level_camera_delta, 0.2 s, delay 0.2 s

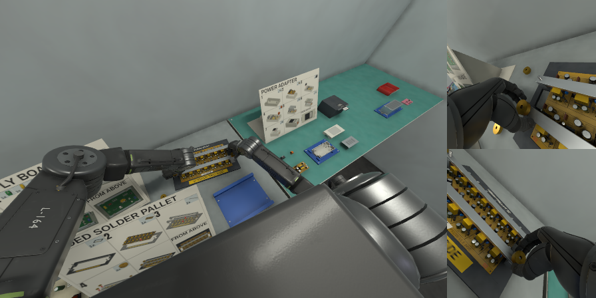R 49 653 410, 0 100 -1, -47 0 88, 19, tips 12 23 104, 20 55 105, 5 55 105, -8 34 49, -18 33 44. L -233 656 303, 1 100 -1, 99 -1 -13, 34, tips 13 -16 105, 20 -63 106, 6 -62 105, -8 -34 55, -18 -33 50. Base. Camera 1499, 0 83 56, 100 0 0

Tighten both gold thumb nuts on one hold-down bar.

R500498501501607499485t502511497i499494498m500494498r500501500l500501499 L498496502500463501499t500500499i500500500m500500500r500500500l500500499 B500500500
